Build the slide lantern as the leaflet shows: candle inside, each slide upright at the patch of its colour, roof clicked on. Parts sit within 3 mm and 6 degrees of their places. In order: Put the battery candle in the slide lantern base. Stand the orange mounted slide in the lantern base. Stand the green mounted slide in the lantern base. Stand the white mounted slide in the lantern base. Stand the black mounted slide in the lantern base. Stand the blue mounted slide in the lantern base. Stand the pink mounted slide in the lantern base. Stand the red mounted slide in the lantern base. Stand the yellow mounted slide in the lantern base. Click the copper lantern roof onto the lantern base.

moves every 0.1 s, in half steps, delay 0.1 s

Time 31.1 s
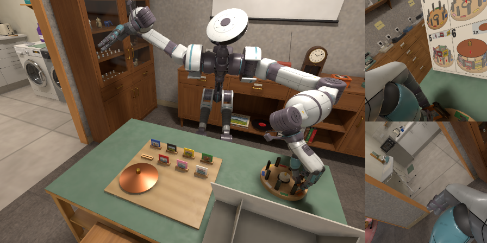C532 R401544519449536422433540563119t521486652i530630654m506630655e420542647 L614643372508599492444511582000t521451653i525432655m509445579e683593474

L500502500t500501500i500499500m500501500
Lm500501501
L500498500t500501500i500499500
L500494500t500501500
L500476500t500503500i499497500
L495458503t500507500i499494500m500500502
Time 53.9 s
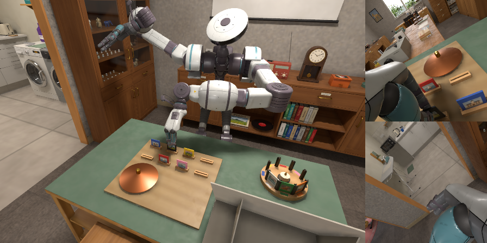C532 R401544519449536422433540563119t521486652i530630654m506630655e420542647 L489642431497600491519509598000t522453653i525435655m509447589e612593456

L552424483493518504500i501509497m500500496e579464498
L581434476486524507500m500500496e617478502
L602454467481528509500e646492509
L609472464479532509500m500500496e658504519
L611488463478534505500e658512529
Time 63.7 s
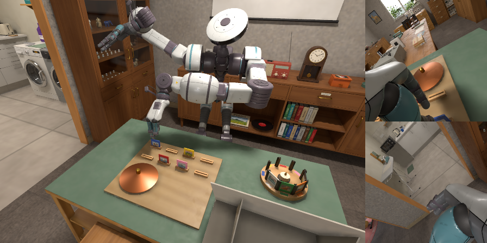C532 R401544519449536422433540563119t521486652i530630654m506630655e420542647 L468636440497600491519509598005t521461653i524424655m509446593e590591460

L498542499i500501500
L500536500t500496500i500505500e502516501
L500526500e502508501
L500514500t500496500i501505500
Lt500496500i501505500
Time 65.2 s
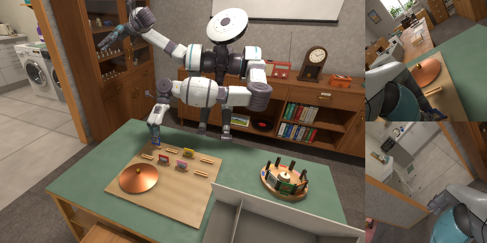C532 R401544519449536422433540563119t521486652i530630654m506630655e419542647 L468639440497600491520509598000t521455654i526438654m509446589e591593460

L575434474487524509500m500500496e613472480
L595452469482530512500e645490482
L599468468480532511500m500500496e651502490
L602486467480532507500e653510499
L600494466481532503500m500500497e651510509
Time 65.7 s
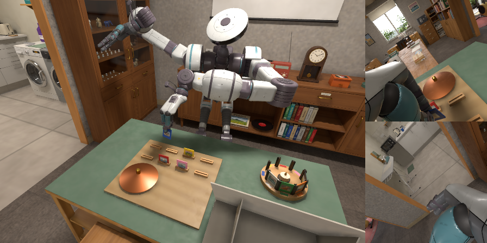C532 R401544519449536422433540562119t521486652i530630654m506630655e419542647 L486624433487597480539524589000t521455654i525437654m509446583e619587456

L600500466484534498500m500499498e644504517
L600502464487536493500e634496525
L598502464492538490500m500498498e624490531
L596502463495538488500e617484535
L596502463495538486500e610482537
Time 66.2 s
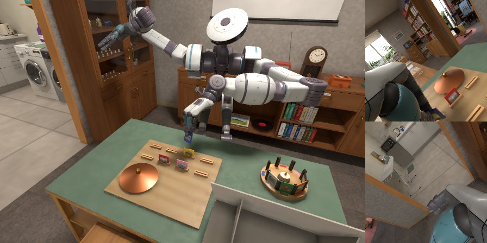C532 R401544519449536422433540562119t521486652i530630654m506630655e419542647 L511624424483594471565533569000t521455654i525437654m509445579e653587461

L596500463495538486500e599478540
L595500463495538488500e592476543
L595498461495538488500e580478542
L596504463497538489500e570488539
L597500461497538489500
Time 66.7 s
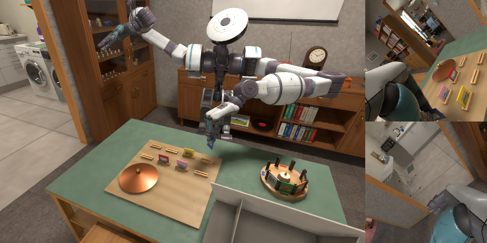C532 R401544519449536422433540562119t521486652i530630654m506630655e419542647 L535624416485594470587527542000t521455654i525437654m509444578e678582470

L599500460499538489500
L602500458501538488500
L604502457505536487500
L605502455509536488500e516516510
L607502456513536489500
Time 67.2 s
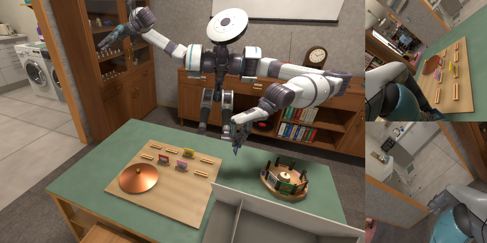C532 R401544519449536422433540562119t521486652i530630654m506630655e419542647 L561623406485595473598518511000t521455654i525437654m509444578e691585479

L607500456515536491500t502489496i500502498
L602504458514530493500e490514491
L593508460512524495500e491506494
L567514472507518496500
L541518484505510497500
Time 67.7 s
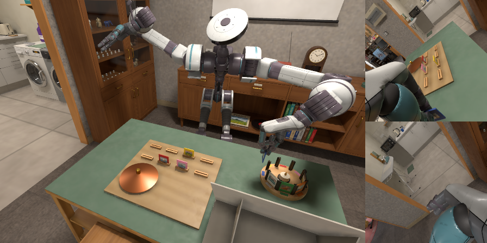C532 R401544519449536422433540563119t521486652i530630654m506630655e420542647 L587624396485598487598513485000t521455653i525437654m509444578e692588479

L519516492503504497500
hold
hold
hold
L494504500499498496500
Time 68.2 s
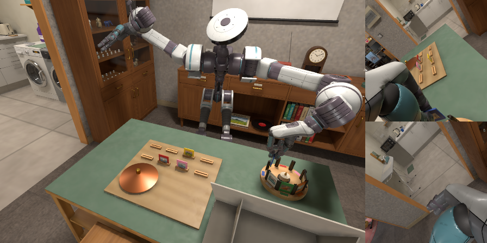C532 R401544519449536422433540563119t521486652i530630654m506630655e419542647 L593627394486598490597512480000t521455653i525437654m509444578e691590479

L492508500498494493500
L489510501498494493500
L493510502499496496500
L497510503
L501512502
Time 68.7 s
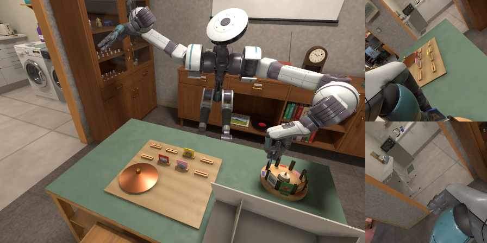C532 R401544519449536422433540563119t521486652i530630654m506630655e419542647 L591629394491599488598507483000t521455653i525437654m509444578e690589478

L503510503
L501508504
L501506502
L500508500502500499500
L499512496507500498500t503488497i500502499
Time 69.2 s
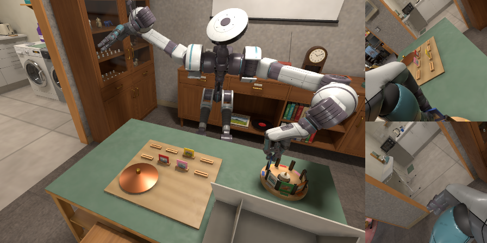C532 R401544519449536422433540563119t521486652i530630654m506630655e419542647 L591631395491599488598507483000t521455653i525437654m509444578e691590479

L496514493512500495500
L494518490517500492500
L495520488517500492500e463494476
L496532493512500495500e477500486
L499538496
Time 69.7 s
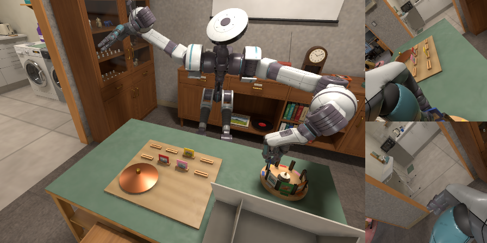C532 R401544519449536422433540563119t521486652i530630654m506630655e419542647 L591635394495600499599505484000t522455653i525437655m509444578e685590474

L500540500
L500530500
L498518499
hold
L498500499
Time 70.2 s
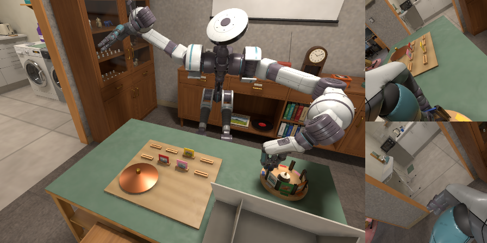C532 R401544519449536422433540563119t521486652i530630654m506630655e420542647 L591643393496600501599504484000t522455653i525437654m509444578e684593474

hold
Lt501491497i500502499
L500502500t501497499i500501500
Lt500501500i500499500
L500502500
Li500499500
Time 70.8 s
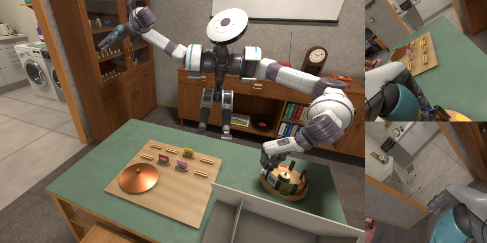C532 R401544519449536422433540563119t521486652i530630654m506630655e420542647 L591643393496600501599504484000t522457654i525437655m509444578e684593474

L500500500t501500500i499497501
L500496500t501502500i499494502
L500476500t501506499i498485502m500501504
L494454500500498500500t500509499i498484500m500502508
L470444505493488502500t499505500i498489500m500502509e504472501
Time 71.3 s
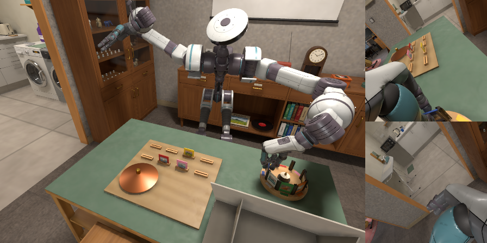C532 R401544518449536422433540563119t521486652i530630654m506630655e420542647 L591640393496600501599504484003t522461653i524431656m509445580e684593474

L442454510487478503500t499501500m500501509e514472510
L432468513480474507500t500497500i500500499e521480514
L432482515477472510500e530490520
L437492512474470514500t500497500m500499502e530494520
L439496513475470518500t500497500e530496520
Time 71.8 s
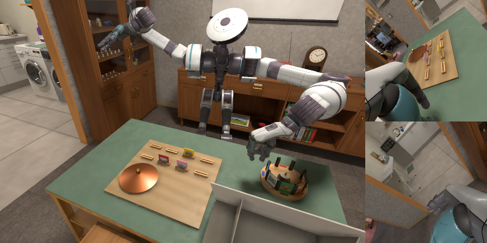C532 R401544519449536422433540563119t521486652i530630654m506630655e419542647 L576631395493599485600508503007t522463653i524424655m509446591e687587476

L437496512478468519500
L434500514487466519500
L427498512495466519500m500500501
L427500510501464519500
L428502508504462516500
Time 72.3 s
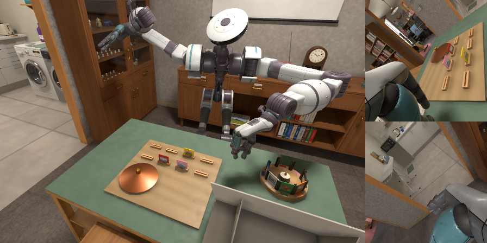C532 R401544519449536422433540563119t521486652i530630654m506630655e420542647 L559630397485595471592524530005t522460653i524424655m509446593e689585477

L430502508507462514500e461496475
L430500508505462514500e454506471
L430500508504460516500e450520470
L430502508505460514500e444528469
L428500508505460514500e434526466
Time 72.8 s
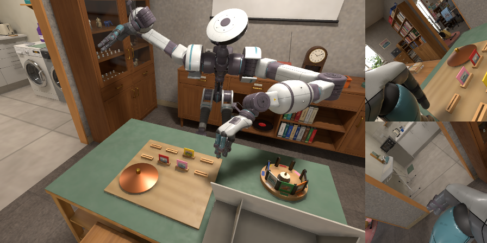C532 R401544519449536422433540563119t521486652i530630654m506630655e420542647 L541630399483594471573532560005t522460653i524424655m509446593e679586471

L426500507507460512500e428524467
L426502507510460511500e417520464
L426500505513462505500e404506464
L426506505517464498500e391496465
L425500503520466493500e384482470
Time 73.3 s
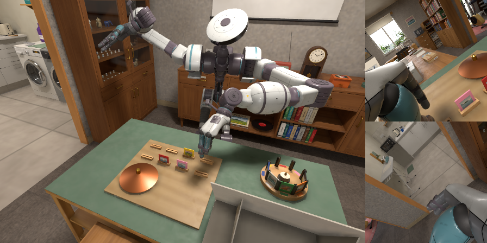C532 R401544519449536422433540563119t521486652i530630654m506630655e420542647 L523630401484596475546529584005t522460653i524424655m509446593e660591462

L426506505523468490500e377480472
L424506505521468489500e378482478
L426512505517470490500e382486486
L443516504510478492500
L464522503503486495500
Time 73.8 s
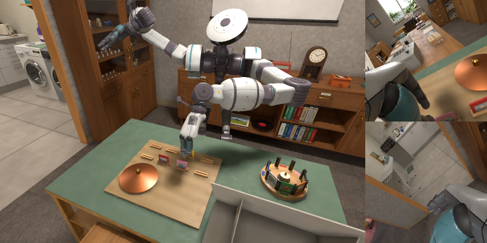C532 R401544519449536422433540563119t521486652i530630654m506630655e420542647 L504632403495599491523510597005t522460653i524424655m509446593e630587456

L485518500
hold
hold
hold
L501516498
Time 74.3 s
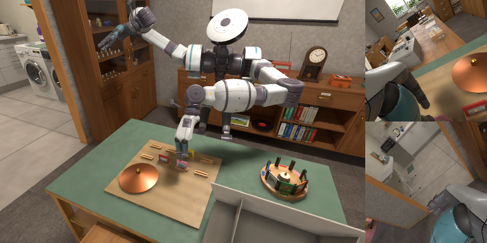C532 R401544519449536422433540563119t521486652i530630654m506630655e420542647 L502635403497600491519509598005t522460653i524424655m509446593e623587456

L499530498
L501542498
L501540498t499499500i500502500
L500536500t500496500i501505500e502514501
L500526500t500496500
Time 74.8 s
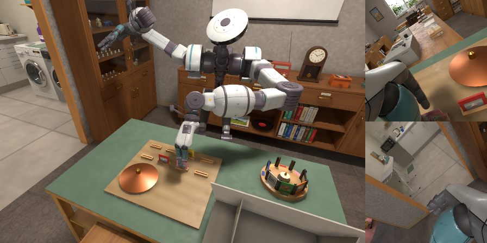C532 R401544519449536422433540563119t521486652i530630654m506630655e420542647 L502643403497600491519509598004t521460653i524425655m509446593e623592456

L500514500t500496500i501505500
Lt500496500i501505500
Lt499496500i500505500
Lt500496500i500505500
Lt500496500
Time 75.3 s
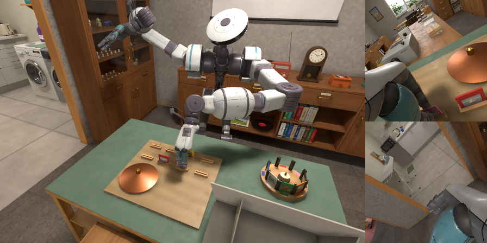C532 R401544519449536422433540563119t521486652i530630654m506630655e420542647 L502646403497600491519509598000t521454653i525432655m509446593e623593456

Lt501498500i501503499
L500496500t501495498i501506497m500500497
L500482500t501492497i502510496m500501496
L500460500
L510438501499502502500t501492497m500500496e510466501
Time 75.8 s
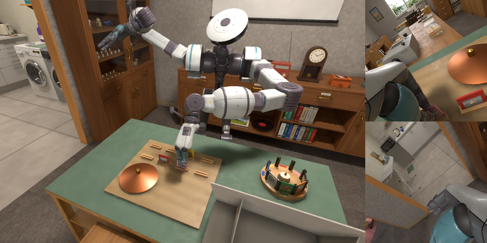C532 R401544519449536422433540563119t521486652i530630654m506630655e420542647 L502644403497600491519509598000t522452653i525434655m509446590e623592456

L525424500496506501500m500500496e531460502
L554424498488510505500m500500496e575468505
L583438497481514508500m500500496e615484512
L609454495475516508500e641496521
L617472496474518506500m500500496e649504531
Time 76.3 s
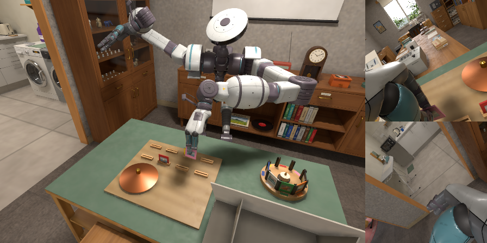C532 R400544519449536422433540562119t521486652i530630654m506630655e419542647 L514626402493598481526520594000t522452653i525434655m509446584e636585457

L619488496479520503500e645506540
L617494494484522498500m500499497e635506546
L617500494490522491500e625498551
L618504492495522488500e614492555
L618498490499522487500m500499499
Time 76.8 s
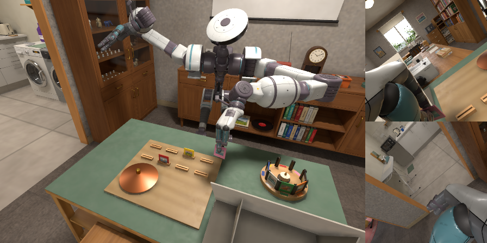C532 R401544519449536422433540562119t521486652i530630654m506630655e419543647 L544624400490594467543534583000t522452653i525434655m509445580e671586467

L618504492499522487500
L618500490499524487500e593490564
L618502490501524488500e588484567
L618500490501522488500
L616500491503522488500
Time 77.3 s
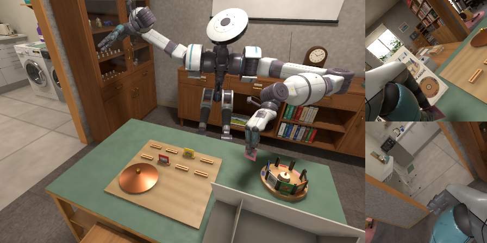C532 R401544519449536422433540562119t521486652i530630654m506630655e419542647 L574624398494594467563529572000t522452653i525434655m509444579e696583483

L617500489509522490500
L617498487513522489500e550490552
L617500487517520490500e542492546
L615500487519518492500e535498540
L611502488516516496500e527506532
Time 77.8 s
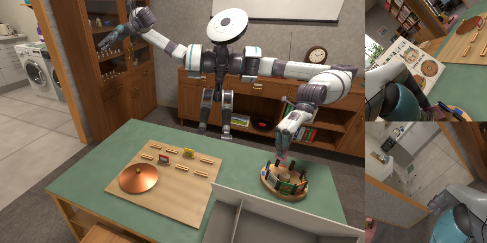C532 R401544519449536422433540562119t521486652i530630654m506630655e419542647 L604624396497597476578517561000t522452653i525434655m509444579e711582497

L598506489511514497500e522508526
L570514492507510498500
L540518496
L517512498
L506504500
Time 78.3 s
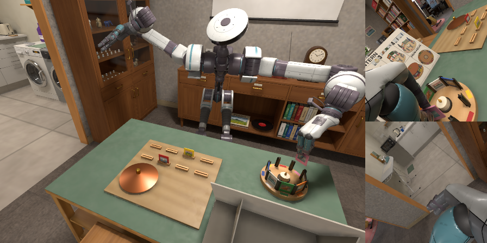C532 R401544519449536422433540563119t521486652i530630654m506630655e419542647 L623627394497598482583512554000t522452653i525434655m509444579e717584504

hold
hold
L498506499498498499500
L496512499496498501500
L498516499
L499514502
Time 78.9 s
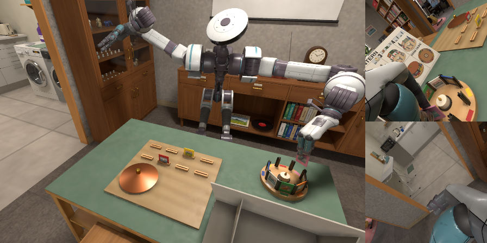C532 R401544519449536422433540563119t521486652i530630654m506630655e419542647 L623628394498598481582513555000t522452653i525434655m509444579e717585505

L499512504
L497510503
L499510504
L499510502
L501510498503498503500
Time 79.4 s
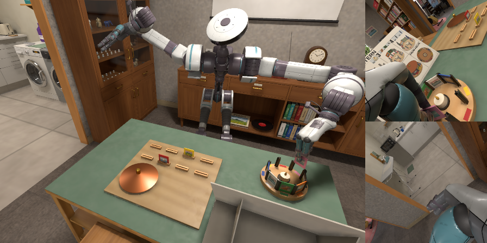C532 R401544519449536422433540563119t521486652i530630654m506630655e419542647 L623631394497598480582513555000t522452653i525434655m509444579e718586505

L502512494509498504500
L504516491517500507500
L505522489519500507500
L503532490515500506500
L501540496e494506492
